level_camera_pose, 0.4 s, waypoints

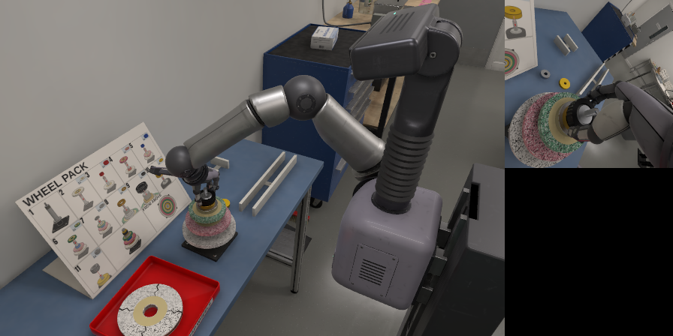R -125 633 745, -1 100 0, 44 0 90, 44, tips 13 10 105, 21 66 105, 6 67 105, -9 36 47. Base. Camera 806, 0 59 81, 100 0 0
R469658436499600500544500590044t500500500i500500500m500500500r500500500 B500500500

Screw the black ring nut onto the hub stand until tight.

R469658436499600500542500591029t501510499i500496500m500495499
